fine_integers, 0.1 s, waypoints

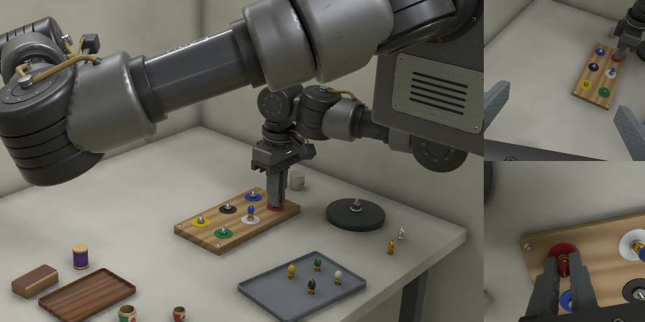R 520 -149 40, 0 0 -100, -1 100 0, 12. L 590 198 278, 28 -74 -61, -96 -26 -11, 110. Base. Camera -351 988 771, 59 -69 -42, -75 -66 3
52045,-14932,4023,-79,31374,-70,1189,58961,19826,27823,19267,-15520,10478,11000,0,0,0

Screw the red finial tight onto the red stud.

52037,-14891,4069,7383,30506,-86,765,59012,19805,27826,19269,-15522,10478,11000,-7,-3,0
